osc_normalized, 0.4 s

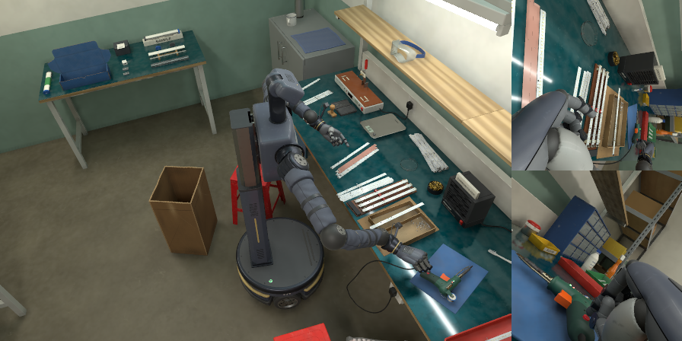R 543 -580 821, 46 -49 -74, 51 -54 67, 0, tips 21 44 80, 17 47 124, 6 44 74, -10 41 66, -22 38 59. L 367 110 958, 11 -99 8, -79 -3 62, 56, tips 15 2 124, 15 -95 126, 6 -44 74, -10 -40 66, -21 -39 59. Base. Camera -104 -1379 2293, 1 72 -70, 99 -11 -10

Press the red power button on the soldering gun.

[0.001, 0.000, -0.033, 0.000, 0.000, 0.000, 1.00, 0.000, 0.000, 0.000, 0.000, 0.000, 0.000, 0.000, 0.000, 0.000, 0.000, 0.000, 0.000, 0.000, 0.000, 0.000, 0.000, 0.000, 0.000, 0.000, 0.000, 0.000, -0.18, 0.000, 0.000, 0.000, 0.000, 0.000, 0.000, 0.000, 0.000, 0.000, 0.000, 0.000, 0.000, 0.000, 0.000, 0.000, 0.000, 0.000, 0.000]
